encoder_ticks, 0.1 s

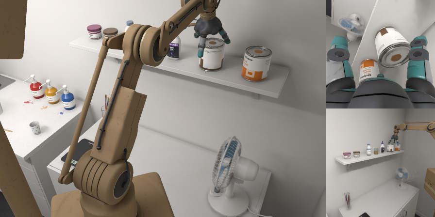R joints 45 41 85 0 78 0, 539 -509 812, 14 -14 -98, 69 -69 20, 133, tips 0 -81 119, 69 40 120, -70 40 120. Torso joints 586. Camera -518 -15 1328, 77 -21 -60, -28 -96 -2
2560,2518,3014,2049,2939,2046,133,0,-81,119,69,40,120,-70,40,120,586

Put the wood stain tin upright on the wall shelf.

2560,2406,3083,2049,2942,2046,133,0,-81,119,69,40,120,-69,40,120,586
